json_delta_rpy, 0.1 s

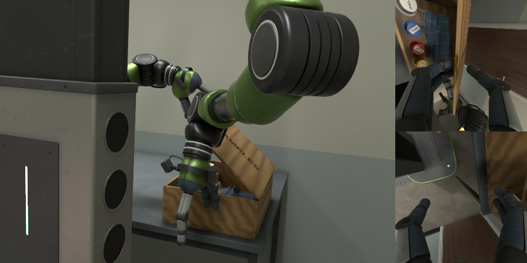R 132 -184 872, 22 -1 -97, 97 -12 22, 120, tips 0 -69 146, 12 68 147, -12 68 147. L 376 -117 1064, 2 -67 -74, 2 -74 67, 20, tips 0 19 145, 12 -18 146, -12 -18 147. Base. Camera -561 -433 1200, 92 34 -18, 36 -93 5

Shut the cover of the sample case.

{"left": {"position": {"x": 0.4, "y": 6.8, "z": -8.7}, "rotation": {"roll": -0.7, "pitch": -0.2, "yaw": 0.0}}}
